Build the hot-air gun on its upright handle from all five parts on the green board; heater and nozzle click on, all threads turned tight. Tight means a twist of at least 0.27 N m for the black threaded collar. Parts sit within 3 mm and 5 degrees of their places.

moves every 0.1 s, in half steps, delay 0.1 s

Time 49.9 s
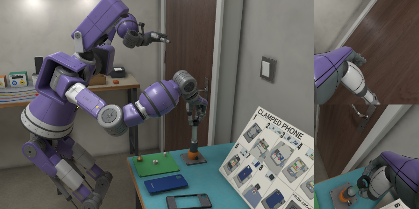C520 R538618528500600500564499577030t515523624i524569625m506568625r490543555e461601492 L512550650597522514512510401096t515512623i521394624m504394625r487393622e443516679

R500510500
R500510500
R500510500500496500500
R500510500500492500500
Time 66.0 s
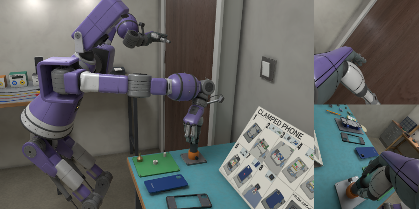C520 R538637528500600500443500418031t517522625i525568626m507569625r489543555e482579529 L512550650597522514512510401096t515512623i521394624m504394625r487393622e442516679

R500500500500492500500t499498500i500502500m500502500
R500500500502472501500t499498500i500502500m500502500
R500500500502448501500t499495500i499506500m500505500r500500501
R501500498500420500500i499509499m500506500r500499505e481468426
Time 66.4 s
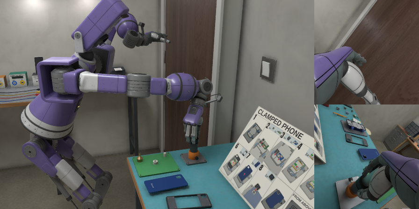C520 R538637528500600500455500411036t517520625i525571626m507571625r489543555e481578526 L512550650597522514512510401096t515512623i521394624m504394625r487393622e442516679

R501500498500400500500t499497499i499506499r500499506
R500500500500390500500t499499500r501499505
R499500502502388501500r501499505e455468410
R499500502502386501500i500499500r501499504
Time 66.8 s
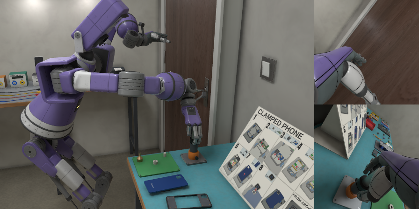C520 R538637528500600499526499403046t516516624i524578625m507577625r490542561e476572509 L512550650597522514512510401096t515512623i521394624m504394625r487393622e442516679

R497500501502390501500r500499504
R498500499502388501500e441494420
R500498500503390499500
R500500500503396499500e444500440
